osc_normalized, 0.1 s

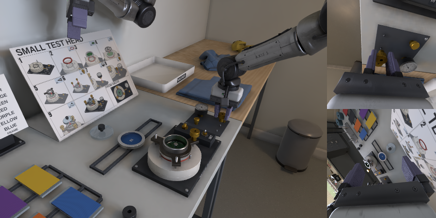R 375 42 315, 3 54 -84, 37 -79 -50, 94. L -107 110 58, 0 0 -100, 81 -58 0, 26. Base. Camera 204 797 464, -13 -87 -49, -99 11 6

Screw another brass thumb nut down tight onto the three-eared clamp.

[0.000, 0.000, 0.000, 0.000, 0.000, 0.000, -1.00, 0.065, 0.074, 0.105, 0.006, -0.010, 0.077, 0.68, 0.000, 0.000, 0.000]
